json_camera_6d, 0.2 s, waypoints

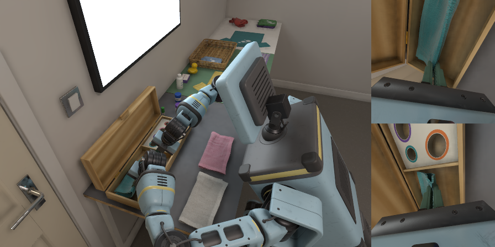R -128 139 1126, -43 58 69, 83 55 6, 4. L -201 251 992, -44 57 70, 83 55 7, 6. Base. Camera 899, -2 -77 -64
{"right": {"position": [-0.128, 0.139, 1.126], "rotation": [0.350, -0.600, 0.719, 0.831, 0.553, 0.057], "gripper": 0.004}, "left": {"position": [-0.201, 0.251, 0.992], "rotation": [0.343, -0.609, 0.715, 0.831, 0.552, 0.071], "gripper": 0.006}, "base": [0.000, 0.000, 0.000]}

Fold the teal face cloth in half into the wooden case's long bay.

{"right": {"position": [-0.108, 0.162, 1.136], "rotation": [0.350, -0.600, 0.720, 0.844, 0.535, 0.035], "gripper": 0.001}, "left": {"position": [-0.182, 0.274, 1.003], "rotation": [0.344, -0.607, 0.717, 0.841, 0.539, 0.053], "gripper": 0.007}, "base": [0.000, 0.001, 0.000]}
